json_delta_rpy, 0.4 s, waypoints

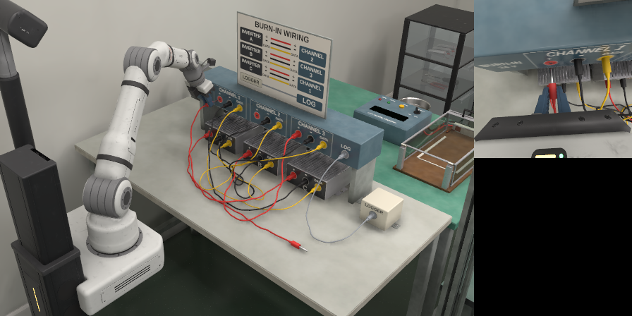R 728 285 198, 43 0 -90, -2 -100 -1, 14. Camera -623 -1156 1173, 61 59 -53, 69 -73 -1

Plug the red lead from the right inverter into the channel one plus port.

{"arm": {"position": {"x": 16.3, "y": -0.3, "z": -0.1}, "rotation": {"roll": 0.0, "pitch": 0.1, "yaw": 0.0}, "grip": 0.00}}
